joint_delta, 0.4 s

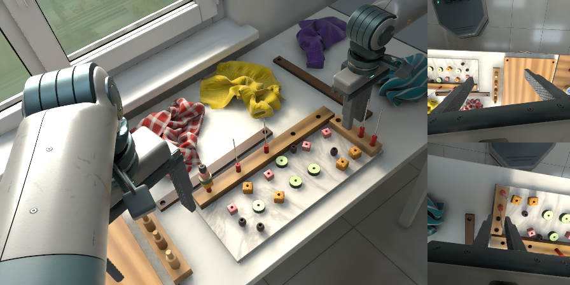R joints 102 46 -98 124 -83 85 -93, 497 -206 71, 0 0 -100, 18 98 0, 30. L joints -22 136 35 105 132 -83 36, 507 348 301, 0 0 -100, 0 100 0, 128. Torso joints 575. Camera 219 409 780, 53 -38 -76, -70 -69 -15

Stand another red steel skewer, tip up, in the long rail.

R497501499519495497519500 L500500500500500500500500
